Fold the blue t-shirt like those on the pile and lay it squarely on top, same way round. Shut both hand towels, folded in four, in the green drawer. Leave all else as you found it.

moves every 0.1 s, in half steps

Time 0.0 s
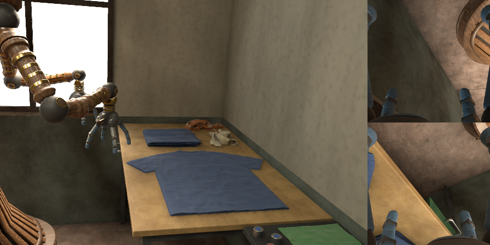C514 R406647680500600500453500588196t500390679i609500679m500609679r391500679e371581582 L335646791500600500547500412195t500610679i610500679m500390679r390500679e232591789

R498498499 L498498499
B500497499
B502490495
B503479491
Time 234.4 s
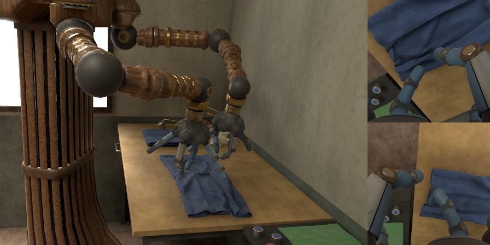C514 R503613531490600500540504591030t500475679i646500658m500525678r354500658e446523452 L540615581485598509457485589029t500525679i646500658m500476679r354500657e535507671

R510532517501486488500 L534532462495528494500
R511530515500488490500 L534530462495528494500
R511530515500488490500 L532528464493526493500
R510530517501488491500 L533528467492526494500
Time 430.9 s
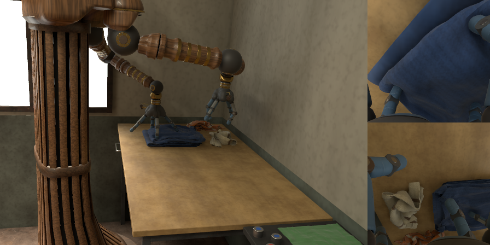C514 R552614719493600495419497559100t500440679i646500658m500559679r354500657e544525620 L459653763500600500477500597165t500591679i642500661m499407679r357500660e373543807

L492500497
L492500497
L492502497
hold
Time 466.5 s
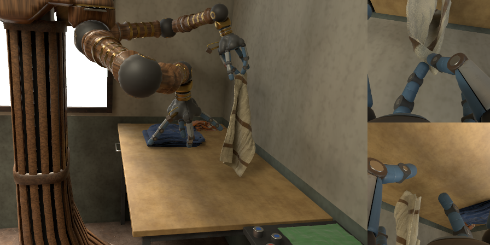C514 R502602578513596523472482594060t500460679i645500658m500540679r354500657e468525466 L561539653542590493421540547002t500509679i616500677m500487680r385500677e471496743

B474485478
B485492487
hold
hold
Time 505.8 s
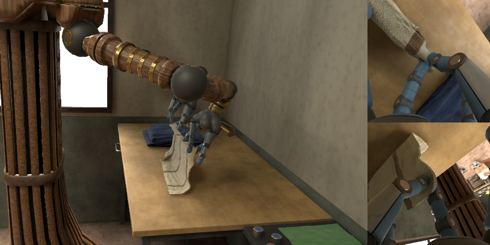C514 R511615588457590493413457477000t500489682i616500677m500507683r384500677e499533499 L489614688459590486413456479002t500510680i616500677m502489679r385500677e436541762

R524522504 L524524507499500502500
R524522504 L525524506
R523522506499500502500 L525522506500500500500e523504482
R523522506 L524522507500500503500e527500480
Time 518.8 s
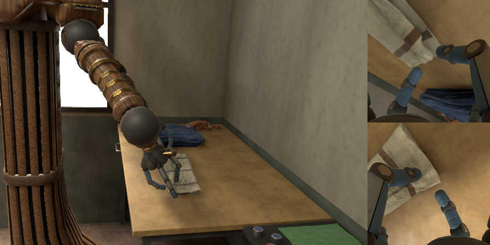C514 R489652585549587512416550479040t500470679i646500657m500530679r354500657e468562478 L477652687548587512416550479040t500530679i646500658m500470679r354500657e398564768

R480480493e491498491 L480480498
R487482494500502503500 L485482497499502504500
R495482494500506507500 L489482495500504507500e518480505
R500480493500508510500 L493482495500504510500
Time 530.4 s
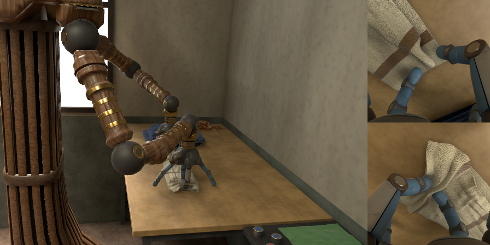C514 R506661600500600500484500599012t500492676i631500669m500524677r369500668e456597509 L484660687500600500403500476040t500530679i646500658m501470679r354500657e420558763

R498504499i492500505r507500504
Ri492500505r507500504
Ri491500504r507500504
Ri492500504r506500503
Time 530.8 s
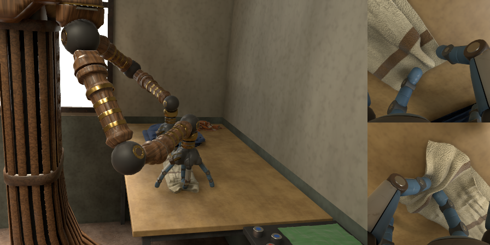C514 R506661600500600500484500599012t500492676i620500675m500524677r378500674e456597509 L484660687500600500403500476040t500530679i646500658m501470679r354500657e420558763

Ri494500503r506500503
Rr505500503
hold
hold
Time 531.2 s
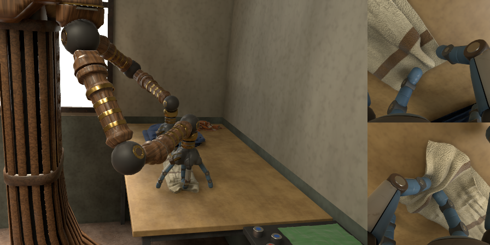C514 R506661600500600500484500599012t500492676i616500677m500524677r384500677e456597509 L484660687500600500403500476040t500530679i646500658m501470679r354500657e420558763

hold
hold
R498506499
hold
R498504499
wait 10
Lt500495500m499505500
hold
hold
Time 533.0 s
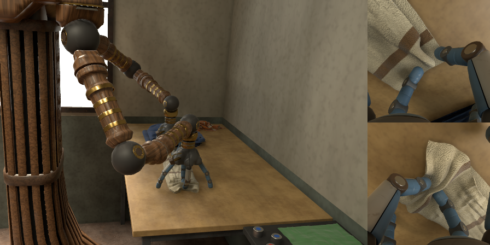C514 R506661600500600500484500599012t500492676i616500677m500524677r384500677e456597509 L484660687500600500403500476033t500526679i646500658m500474679r354500657e420558763

Lt500495500m500505500
Lm500505500
Lt500496500m500505500
Lt500495500m500505500
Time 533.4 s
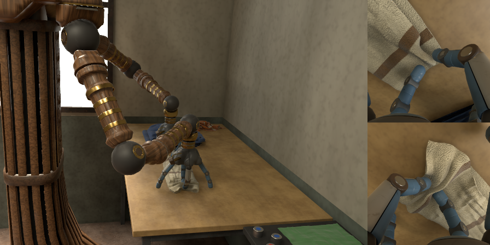C514 R506661600500600500484500599012t500492676i616500677m500524677r384500677e456597509 L484660687500600500403500476023t500521679i646500658m500478679r354500657e420558763

Lm500505500
Lt500495500m500506500
Lt500495500m500506500
Lt500495500m500506499
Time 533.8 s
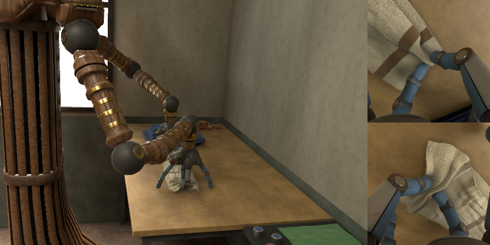C514 R506661600500600500484500599012t500492676i616500677m500524677r384500677e456597509 L484660687500600500403500476013t500516679i646500658m500483680r354500657e420558763

Lt500495500m500506499
Lt500495500m500506499
Lt500495500m500506500
Lt500494500m500506500
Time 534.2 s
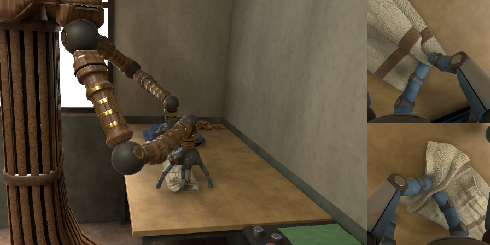C514 R506661600500600500484500599012t500492676i616500677m500524677r384500677e456597509 L484660687500600500403500476004t500511680i646500658m500488680r354500657e420558763

Lt500493499m500508500
Lt500492499m500507500
Lt500492496i499500501m500511495r501500501
Lt500487493i496500503m500517493r504500504
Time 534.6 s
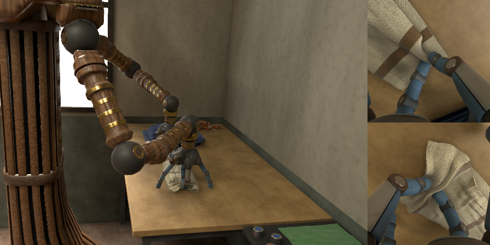C514 R506661600500600500484500599012t500492676i616500677m500524677r384500677e456597509 L484659687500600500403500476002t500511682i646500658m500490683r354500657e420558763

Lt500484491i492500507m500521490r508500507
Li492500507r509500507
Li492500506r508500507
Li492500506r508500506
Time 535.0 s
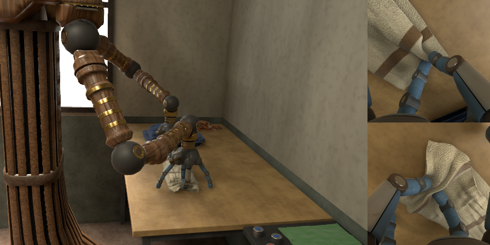C514 R506661600500600500484500599012t500492676i616500677m500524677r384500677e456597509 L484659687500600500403500476001t500512683i636500666m500492683r363500665e420558763

Li492500506r508500506
Li492500505r508500505
Lr506500504
Li497500502r504500502
Li495500502r505500503
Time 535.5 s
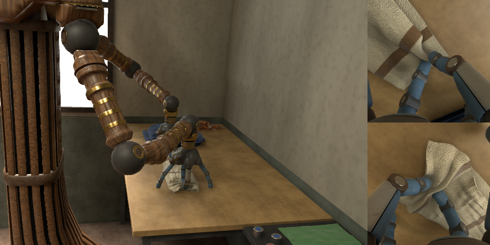C514 R506661600500600500484500599012t500492676i616500677m500524677r384500677e456597509 L484659687500600500403500476001t500512683i627500672m500492683r372500672e420558763

Li495500503
Li497500502r505500502
Li496500502
Li498500501r503500501
Li499500500r505500502
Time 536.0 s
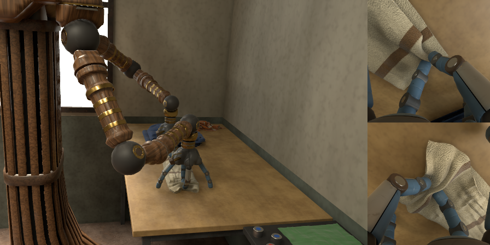C514 R506661600500600500484500599012t500492676i616500677m500524677r384500677e456597509 L484659687500600500403500476001t500512683i621500675m500492683r379500675e420558763

Li499500500r505500502
hold
Li497500501
Li496500501
Li496500501
hold
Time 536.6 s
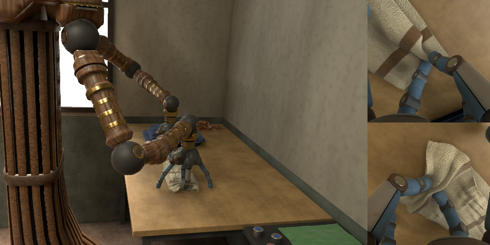C514 R506661600500600500484500599012t500492676i616500677m500524677r384500677e456597509 L484659687500600500403500476001t500512683i616500677m500492683r384500677e420558763

hold
L498496499500500503500
L497492498499500504500
L497490498498500506500
L498488499498500506500
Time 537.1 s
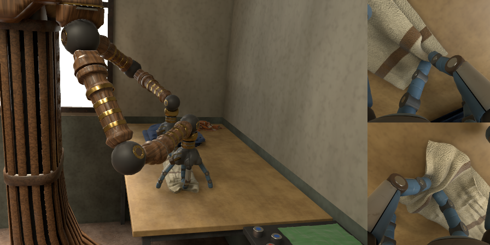C514 R506661600500600500484500599012t500492676i616500677m500524677r384500677e456597509 L484658687498600499403498476001t500512683i615500677m500492683r384500677e421557763

L498488499499500509500e517488497
L497486498499500509500e516488499
L497486498499500509500e514492498
R497502498 L497486498497500508500e512494496
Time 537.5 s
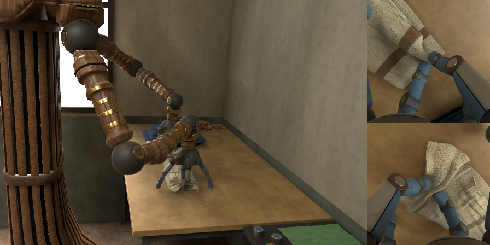C514 R506661600500600500484500599012t500492676i616500677m500524677r384500677e456597509 L483656687491600498403491476001t500512683i615500677m500492683r384500677e424555763

L498486499498500506500
R498504499 L498486499500500507500
L497486498499500509500
L498486496497500508500
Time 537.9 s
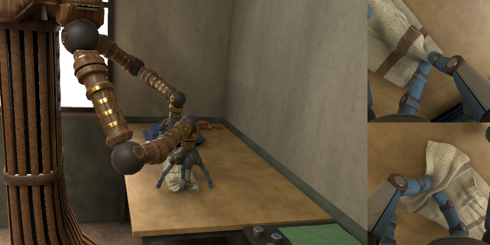C514 R506661600500600500484500599012t500492676i616500677m500524677r384500677e456597509 L483653686486599497404485476000t500512683i615500677m500492683r384500677e426554763

L497488498498500506500
L497488498500500507500
L497488498500500507500
L497490498498500506500
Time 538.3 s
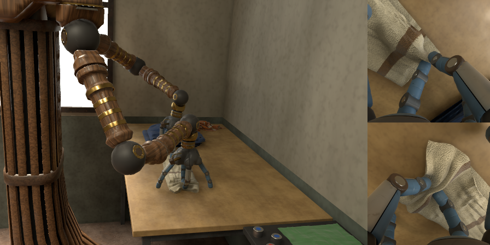C514 R506661600500600500484500599012t500492676i616500677m500524677r384500677e456597509 L483650686481598496405480476000t500512683i615500677m500492683r384500677e427553762

hold
hold
hold
L498498499500500503500
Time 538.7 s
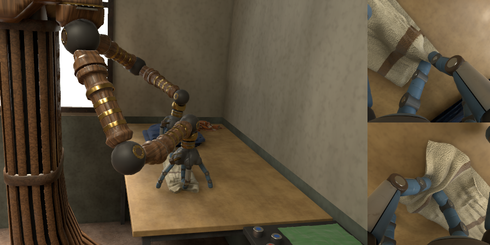C514 R506661600500600500484500599012t500492676i616500677m500524677r384500677e456597509 L482650686479598495405479476000t500512683i615500677m500492683r384500677e428553762

L497498500498500506500
L496500499498500506500
L496502499498500506500
L496502499499500509500
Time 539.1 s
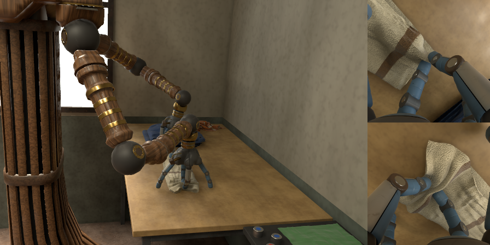C514 R506661600500600500484500599012t500492676i616500677m500524677r384500677e456597509 L482650686474596494406473476000t500512683i615500677m500492683r384500677e428553761

L496502499498500510500
L497502500498500510500
L497504500497500508500
L497506500499500509500
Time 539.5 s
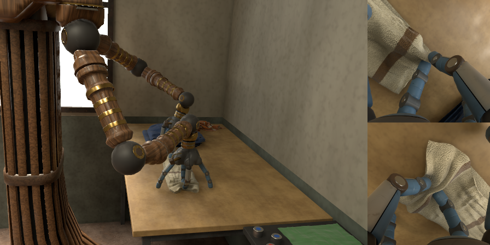C514 R506661600500600500484500599012t500492676i616500677m500524677r384500677e456597509 L481651686467594492409466477000t500512683i615500677m500492683r384500677e430554760

L497506500498500510500
L499506502498500510500
L498506499498500510500
L498508499499502509500
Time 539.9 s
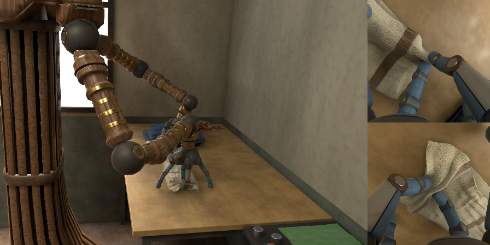C514 R506661600500600500484500599012t500492676i616500677m500524677r384500677e456597509 L481652686460591490412458478000t500512683i615500677m500492683r384500677e433556758

L499510502499500509500e516502487
L500510500497500508500
L500510500498500506500
L500514500
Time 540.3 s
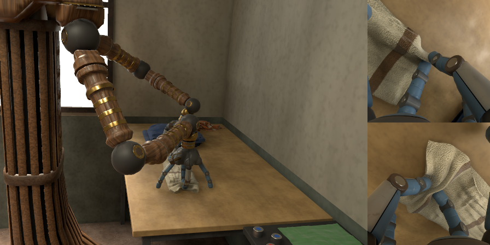C514 R506661600500600500484500599012t500492676i616500677m500524677r384500677e456597509 L481654687455589489414454479000t500512683i615500677m500492683r384500677e435557755

L502518501
L505520503500500500500
L504518505
L503512502
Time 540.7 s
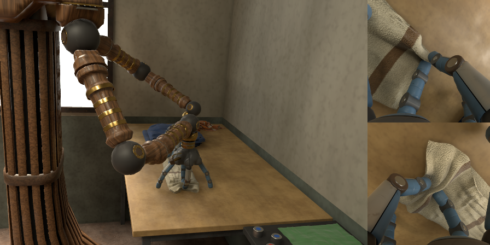C514 R506661600500600500484500599012t500492676i616500677m500524677r384500677e456597509 L482659687454588489414453479000t500512683i615500677m500492683r384500677e435559754

L500504500
hold
hold
L492498497t500484491
L488496496t500492493i508500497m500509494r493500497
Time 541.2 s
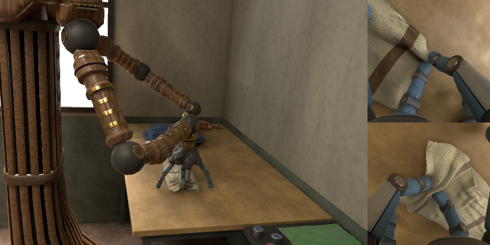C514 R506661600500600500484500599012t500492676i616500677m500524677r384500677e456597509 L481659687455588489414453479000t500512683i615500677m500492683r384500677e435559754

L483496496t500507496i516500491m500491498r483500491
L483494496t500516497i522500487m500480496r477500487
L483494496t500520500m500475498r484500490
L485494497t500514499i513500491m500480498r485500489
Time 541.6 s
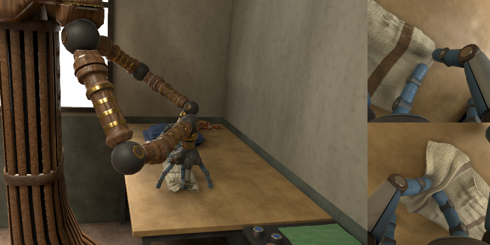C514 R506661600500600500484500599012t500492676i616500677m500524677r384500677e456597509 L478658687455589489414454479027t500526679i635500666m500479678r363500665e433559755

L486488495t500504499i509500493m500490500r491500492
L486482495t500499499i508500494m500494501r493500494e501490506
L486480495m500497501
L488480496m500500501
